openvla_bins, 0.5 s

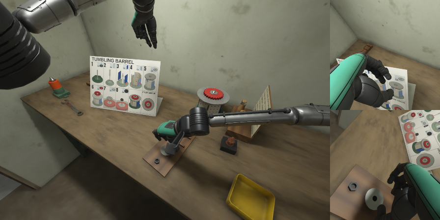R 3 142 504, 1 75 66, -78 -41 48, 30, tips 15 16 108, 16 78 108, 6 44 74, -10 40 66, -22 39 60. L -50 -276 514, 21 64 74, 46 60 -65, 18, tips 15 -30 125, 24 -63 125, 6 -63 126, -10 -41 66, -21 -39 59. Base. Head 0 36. Camera 496, 0 -76 -66

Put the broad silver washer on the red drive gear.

128 135 134 128 128 128 80 128 128 128 128 128 128 128 128 128 128 128 128 128 128 128 128 128 128 128 128 128 48 128 128 128 128 128 128 128 128 128 128 128 128 128 128 128 128 128 128 128 128
